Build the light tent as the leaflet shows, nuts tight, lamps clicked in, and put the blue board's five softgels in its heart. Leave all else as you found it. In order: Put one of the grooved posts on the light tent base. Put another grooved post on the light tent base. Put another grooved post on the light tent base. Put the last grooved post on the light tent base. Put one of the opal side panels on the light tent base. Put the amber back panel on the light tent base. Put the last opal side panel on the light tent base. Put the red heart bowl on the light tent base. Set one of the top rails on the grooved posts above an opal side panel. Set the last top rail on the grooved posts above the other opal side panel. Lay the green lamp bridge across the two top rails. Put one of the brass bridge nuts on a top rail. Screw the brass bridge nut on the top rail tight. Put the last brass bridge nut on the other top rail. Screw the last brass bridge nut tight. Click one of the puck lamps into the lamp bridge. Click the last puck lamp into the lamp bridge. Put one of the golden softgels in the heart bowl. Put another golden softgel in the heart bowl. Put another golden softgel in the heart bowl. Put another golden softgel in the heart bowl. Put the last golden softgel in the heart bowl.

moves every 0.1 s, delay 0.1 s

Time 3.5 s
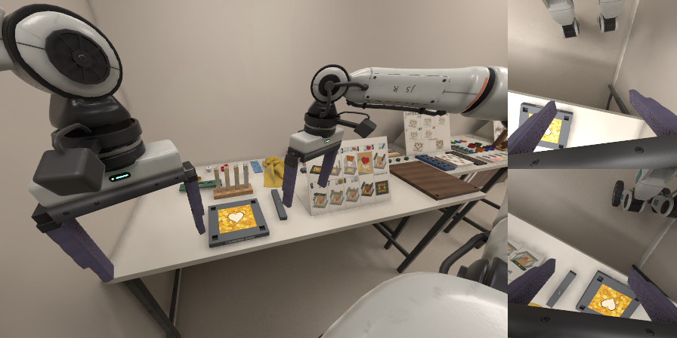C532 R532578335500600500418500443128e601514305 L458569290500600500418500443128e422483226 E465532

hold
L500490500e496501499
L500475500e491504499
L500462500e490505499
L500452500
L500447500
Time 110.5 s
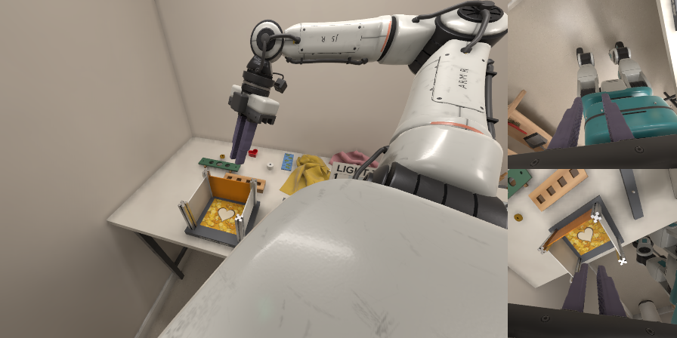C542 R485574337472594480557500418017e577510331 L446567235528594480560500580034e391519185 E447542

hold
B501500499
B506500491
B516500475
B528499458
R500502502500500500500 L499500503 B536498446
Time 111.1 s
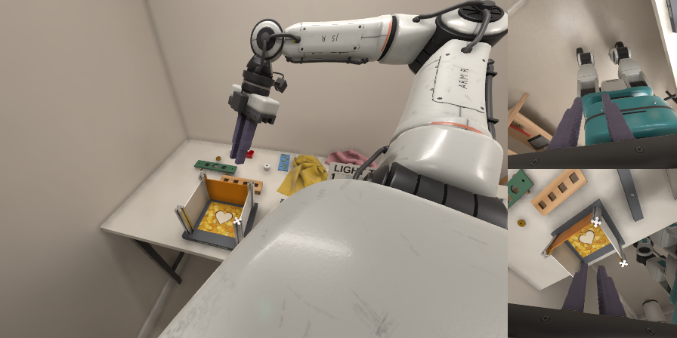C542 R485574337472594481557500418017e576510332 L446567235527594480560500580034e390519185 E447542

B540498441
R501500501 B539498442
B534498449
B524499463
L501500499 B512500481
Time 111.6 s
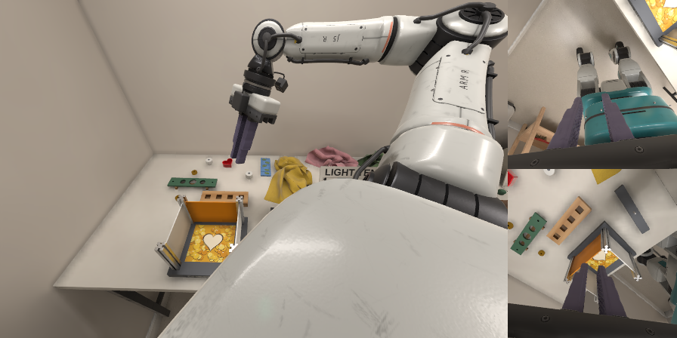C542 R485575337472594480557500418017e578510331 L446567235528594479560500580034e391519185 E447542

R500499498
hold
L500500499
hold
hold
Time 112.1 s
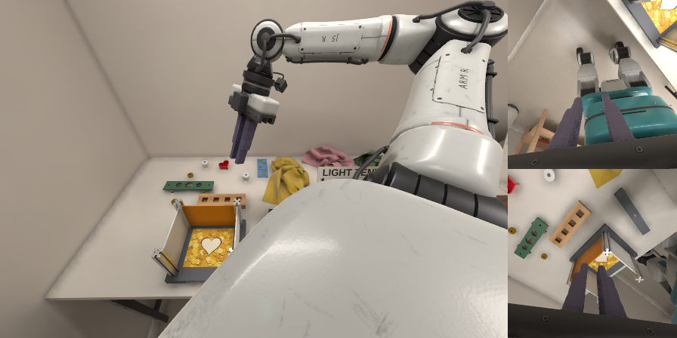C542 R485574337472594481557500418017e577510331 L446567235528594480560500580034e391519185 E447542

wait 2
R500500501
R501501504501500501500
R502501507501499502500
R503502509502498502500e504504499
R503503512503498503500e505503498
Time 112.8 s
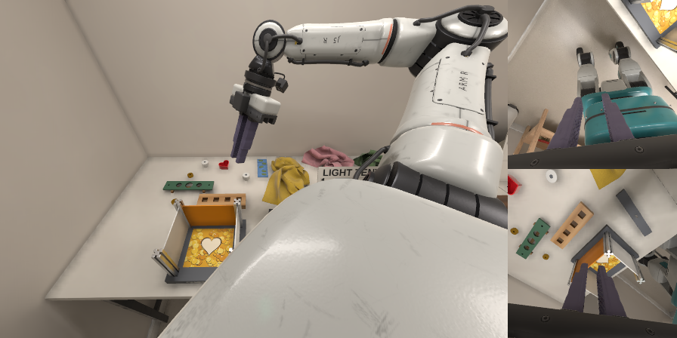C542 R486575339470594481558502418017e578512331 L446567235528594480560500580034e391519185 E447542

R504504515503498504500e508506497
R505505517503497504500
R506507519504496504500
R506508520505495504500
R505510521506494504500
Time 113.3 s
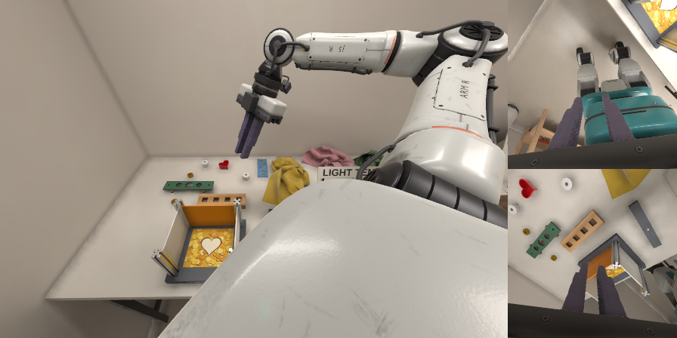C542 R488578348464592485562512422017e583518330 L446567235528594480560500580034e391519185 E447542

R505512521506493505500e507516500
R504514520506492505500e506519501
R502516519507491504500e504520502
R500519518508490504500e502521503
R498520517508489503500e500520504
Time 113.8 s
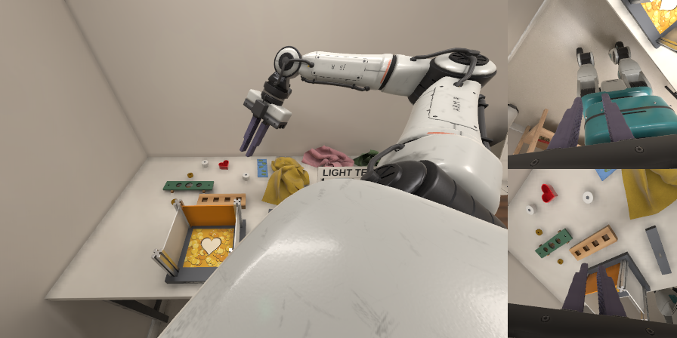C542 R490585359458590490571526435017e585528331 L446567235528594480560500580034e391519185 E447542

R496520516509487503500e497520506
R494521515510485502500e495519507
R491521513510484501500e491516508
R490522512510484500500e489514509
R488520512512483500500e488513508
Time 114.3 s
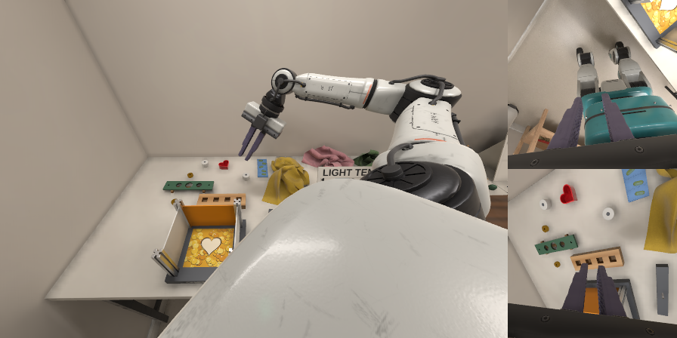C542 R487597367456590493585539463017e581538335 L446567235528594480560500580034e391519185 E447542

R487518512513482500500e487512509
R487516512513481498500e485506509 Le501499500
R487513513513481497500e484502510
R486511516516478496500e481499510 Le501499500
R487510515515480496500e483498510
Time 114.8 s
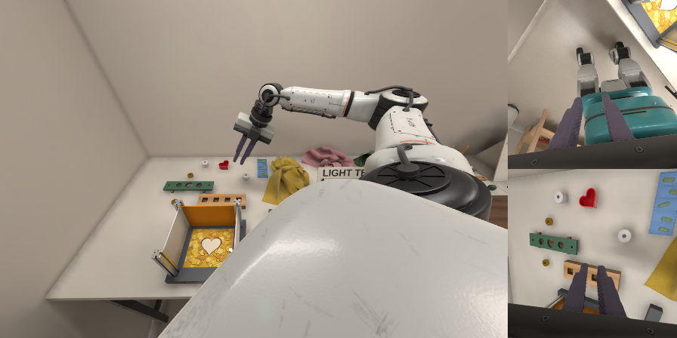C542 R479606374460592500591540505017e572542341 L446568235527594480560500580034e391519185 E447542

R491506516514483495500e486496508
R493504516514483495500e486493506 Le500499499
R494501517514484495500e487493505
R495498518513486494500e488492505 Le500503501
R497497517512487494500e488491504
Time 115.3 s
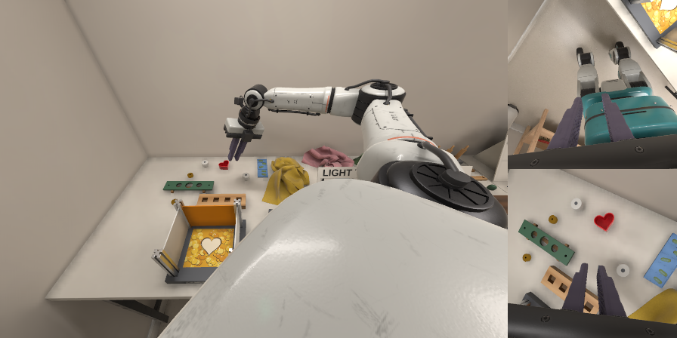C542 R475609383467594512586525544017e564538344 L446567235528594480560500580034e391519185 E447542

R498495517511488494500e492490502
R500495516510490495500e492490502
R500495514509492495500e495492501
R501495512507493496500e495493501
R501496509505494497500
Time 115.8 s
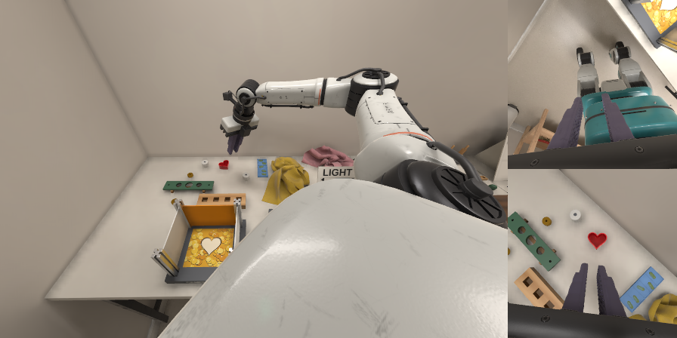C542 R474606392473593524577505564017e560533345 L446567235528594480560500580034e391519185 E447542

R501497507504496498500
R501498504
R500499502501500499500
hold
hold
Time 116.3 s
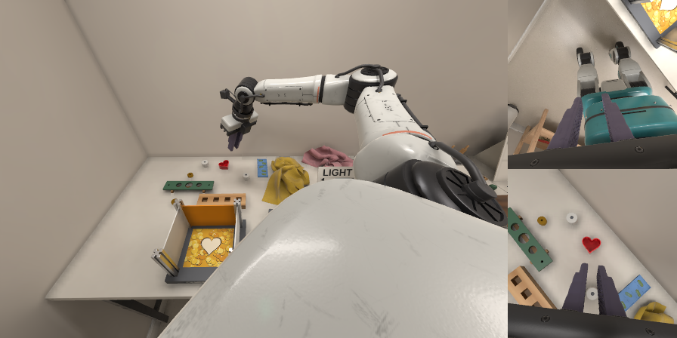C542 R475604395475593528574500568017e560532345 L446567235528594480560500580034e391519185 E447542

hold
hold
R500500499
hold
R500500499
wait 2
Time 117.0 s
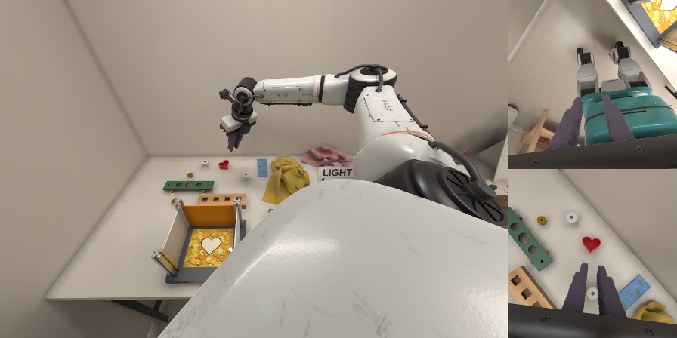C542 R475604394475593528574500568017e560532345 L446567235528594480560500580034e391519185 E447542

R494511506500500500540
R488523512499500500540
R482531517499500499540
R480535520499500499540e462503507
R479537520499500499533e458509506
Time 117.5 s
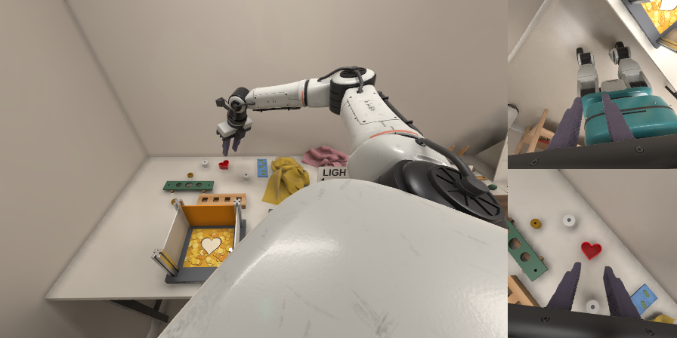C542 R468617401476594526574500568057e547534348 L446567235527594480560500580034e391519185 E447542

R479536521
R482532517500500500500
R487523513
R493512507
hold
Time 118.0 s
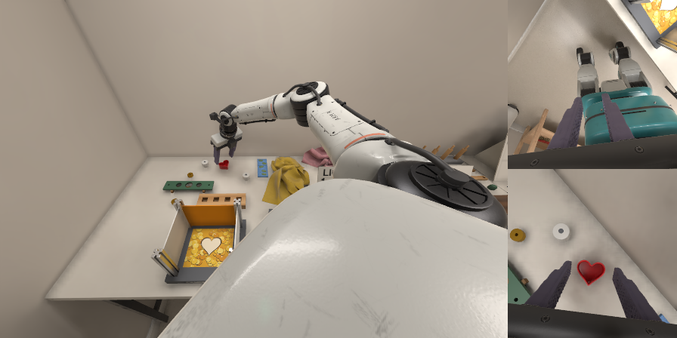C542 R459632409477594525574500567073e531542349 L446567235527594480560500580034e391519185 E447542

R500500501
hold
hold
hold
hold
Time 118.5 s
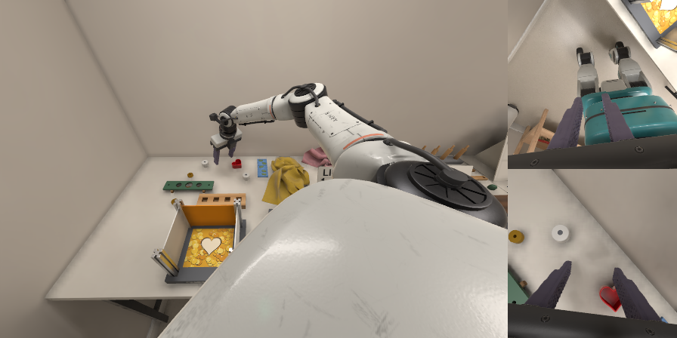C542 R459632409477594525574500567073e531542349 L446567235528594480560500580034e391519185 E447542

hold
hold
R509493501500496500500
R520487502500492500500
R533491503500487500500
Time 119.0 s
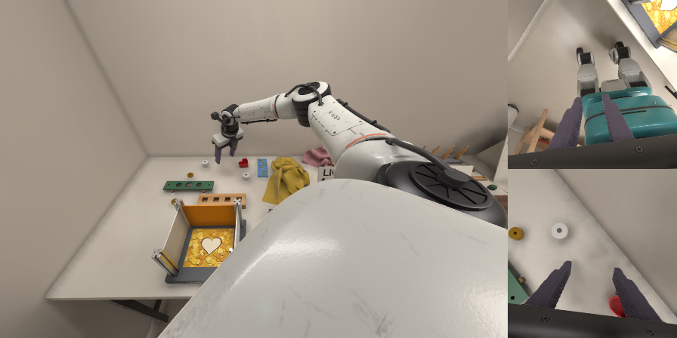C542 R464629410475594524570500572073e536540349 L446567235528594480560500580034e391519185 E447542

R539499504500484500500
R534507504499487500500
R522511502499491499500
R511509501500495499500
hold
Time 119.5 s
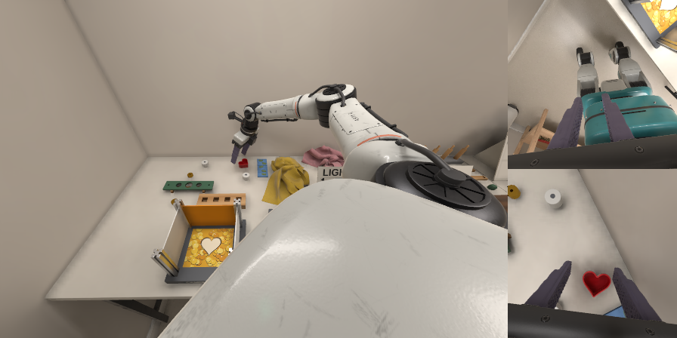C542 R478632411471594518553500585073e547542348 L446567235528594480560500580034e391519185 E447542

hold
hold
R506502502500508500500
R511505503500514500500
R509512502500511500500
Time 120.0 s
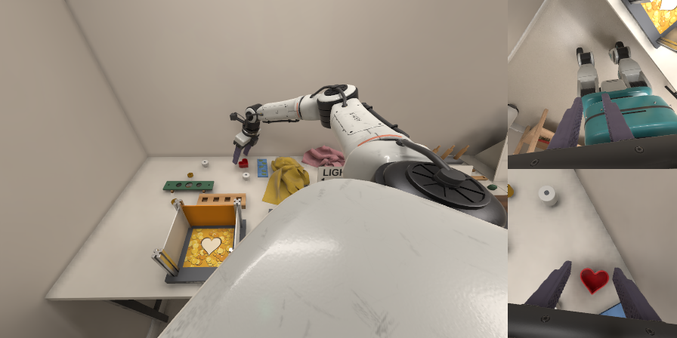C542 R481633412473594521562500578073e549542348 L446567235528594480560500580034e391519185 E447542

R504519500500506500500
R502520500
R501514500
R500507500
hold
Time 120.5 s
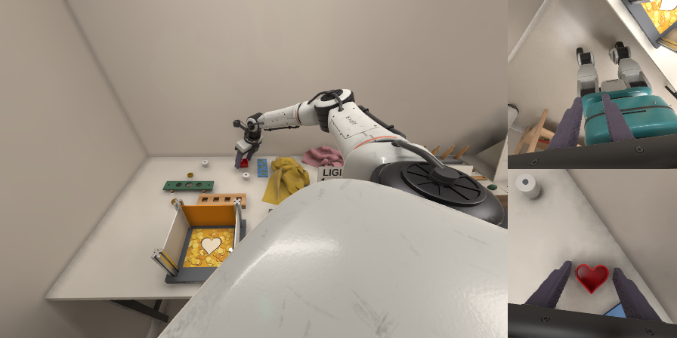C542 R482641412475594523566500575073e547545348 L446567235527594480560500580034e391519185 E447542

hold
R500499500500500500494
hold
R500500500
hold
hold
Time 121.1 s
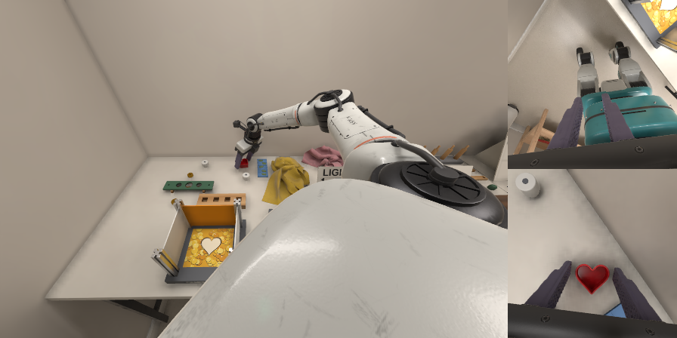C542 R482641412475594523566500575067e547545348 L446567235528594480560500580034e391519185 E447542

R500500500500500500494
hold
R500500500500500500494
hold
R500500500500500500494
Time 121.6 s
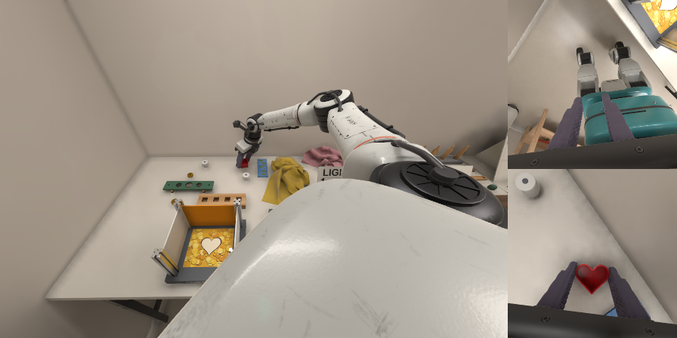C542 R482641412475594523566500575055e547545348 L446567235528594480560500580034e391519185 E447542

hold
R500500500500500500494
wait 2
R500489500
R499477496500501500500
R497473482500504500500e517482498
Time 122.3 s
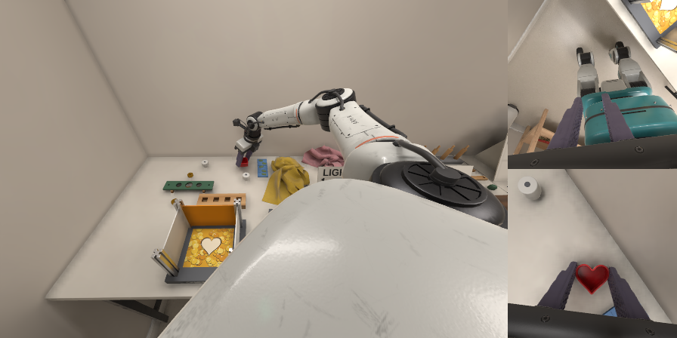C542 R482634410475594523567500574054e549543348 L446567235528594480560500580034e391519185 E447542

R494475468500508500500
R491477459500510500500
R491480455499510500500
R491481454499511500500
R491481454499511500500
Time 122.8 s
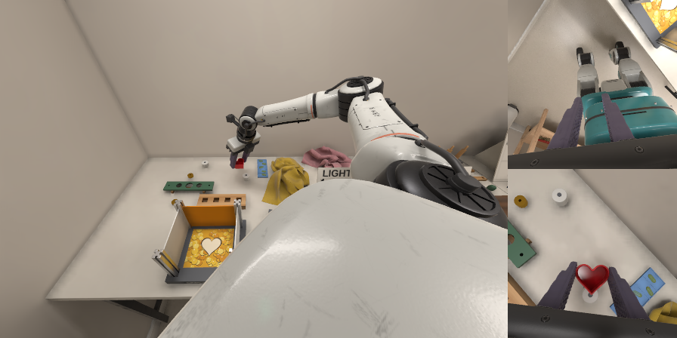C542 R478624390479594528579500562054e559537346 L446568235528594480560500580034e391519185 E447542

R491481453499511500500
R491481453499511499500
R490481453499511499500e490489502
R490481453499511500500
R491481453499511499500
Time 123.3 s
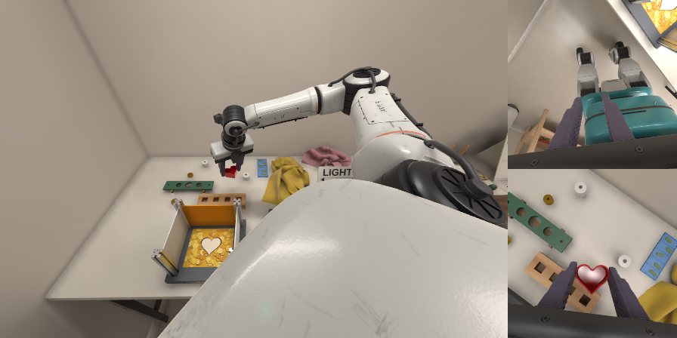C542 R473611364485594531590500544054e557532346 L446566235528594480560500580034e391518185 E447542

R491481453499511499500
R491481452499511499500
R491481452499511500500
R490481453499511500500
R490481453499511499500e458480498
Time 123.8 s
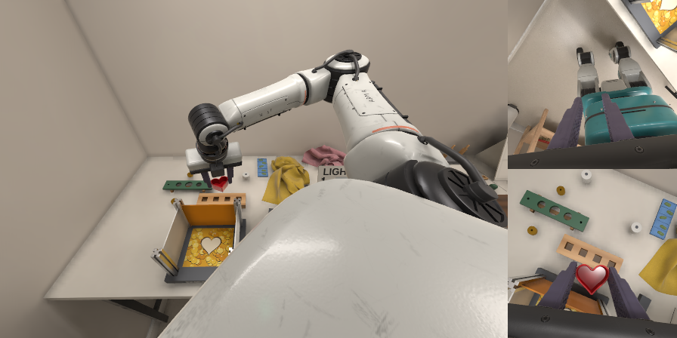C542 R468601338492594534597500524054e540525348 L446566235527594480560500580034e391518185 E447542

R490482452499511499500e455479495
R491484452499511500500e455482491
R492495455499510500500e455489489
R493508461499509500500e457497488
R495522473499506500500e468505492
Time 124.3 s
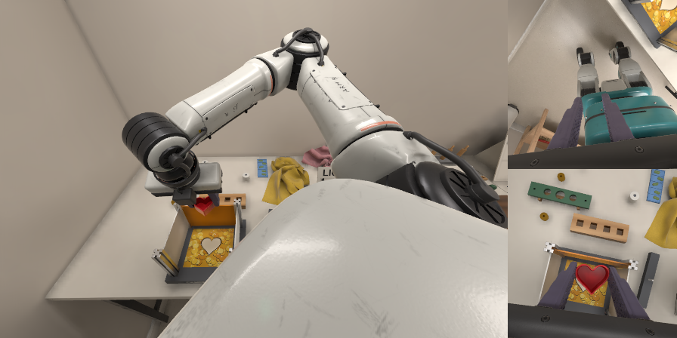C542 R463597313499594534600500504054e515518343 L446567235527594480560500580034e391519185 E447542

R497531485499503500500
R499535494
R499536498500501501500
R500536500
R500535500
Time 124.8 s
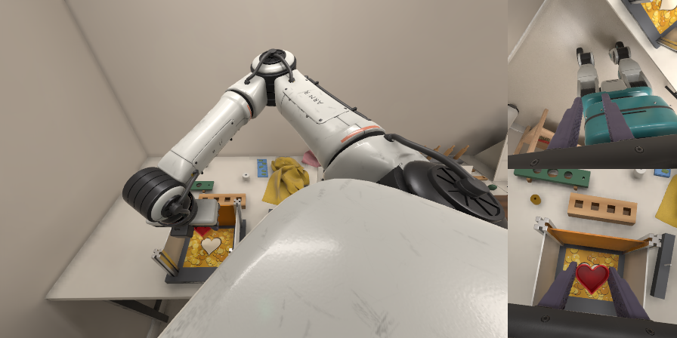C542 R462616309500594534600500501054e506527342 L446567235527594480560500580034e391519185 E447542

R500532500
R500527500
R500516500
hold
hold
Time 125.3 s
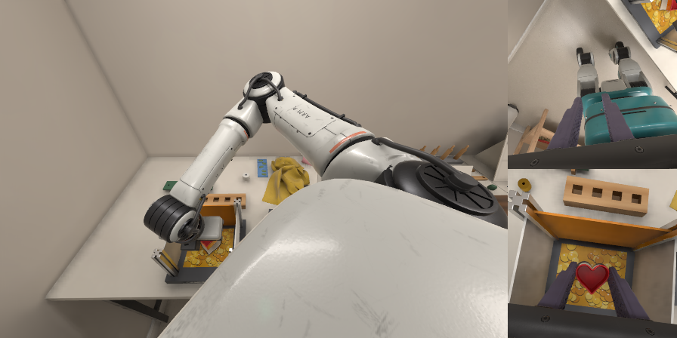C542 R462627309500594534600500501054e504535341 L446567235527594480560500580034e391519185 E447542

hold
hold
R500506500e498501499
R500513500e495503498
R500515500e495506498
R500513499e497508499
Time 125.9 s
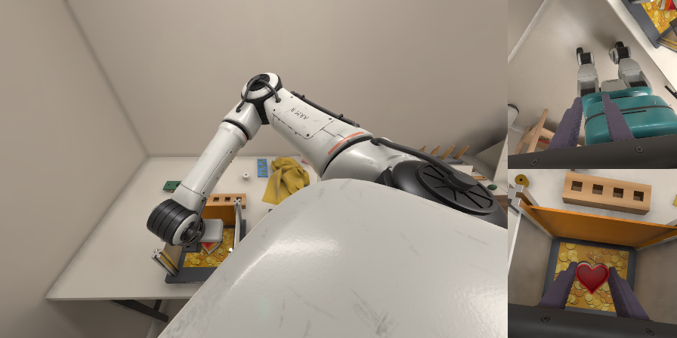C542 R462632309500594534600500501054e502536341 L446568235528594480560500580034e391519185 E447542

R501510500
R500506500
R500503500
hold
hold
R500501500500499500515
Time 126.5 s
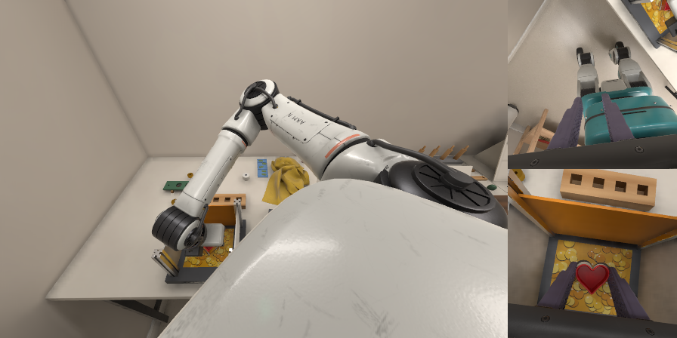C542 R462635309500594534600500501054e502538341 L446567235528594480560500580034e391519185 E447542

hold
hold
hold
hold
hold
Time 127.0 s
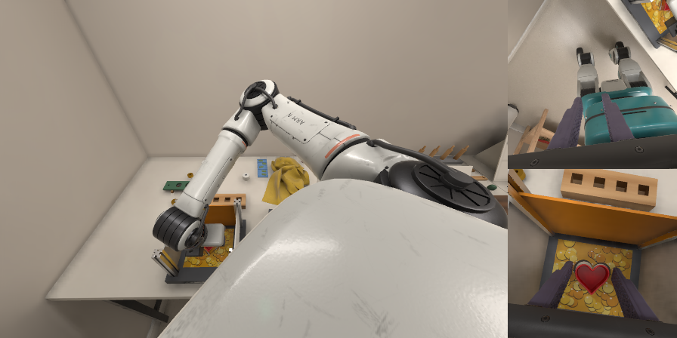C542 R462635309499594534600500502069e502538341 L446567235528594480560500580034e391519185 E447542

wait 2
R500488500
R500475500
R499466501
R498461503
R496455507e512471501
